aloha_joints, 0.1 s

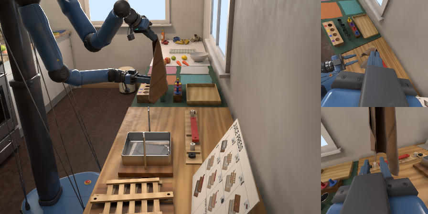R joints -50 7 73 -91 -62 99, 549 34 226, 98 -21 -7, -21 -98 0, 31. L joints -44 40 90 -55 -113 64, 585 -40 468, 57 51 -65, 74 -66 12, 2. Torso joints 842. Base. Camera 662 -1465 709, -3 92 -40, 100 2 -3
[-0.773, 0.706, 1.573, -0.965, -1.965, 1.125, 0.02, -0.869, 0.124, 1.279, -1.586, -1.078, 1.725, 0.33, 0.842, 0.000, 0.000, 0.000]

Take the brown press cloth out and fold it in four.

[-0.774, 0.707, 1.572, -0.967, -1.966, 1.126, 0.00, -0.832, 0.161, 1.231, -1.594, -1.049, 1.736, 0.30, 0.842, 0.000, 0.000, 0.000]
